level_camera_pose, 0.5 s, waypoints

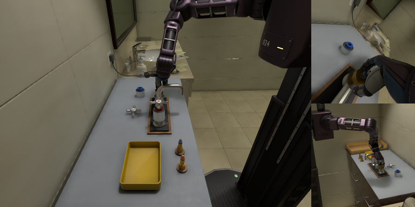R 6 411 753, -1 100 -1, -11 0 99, 47, tips 12 9 104, 20 68 106, 5 69 105, -8 34 55, -18 33 50. Base. Camera 1321, -2 54 84, 100 3 0
R502603438499600499489500599047t500500500i500500500m500500500r500500500l500500500 B500500500

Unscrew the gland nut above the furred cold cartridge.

R501602438500600500584500554047t500499500i500500499m500501500l500501499
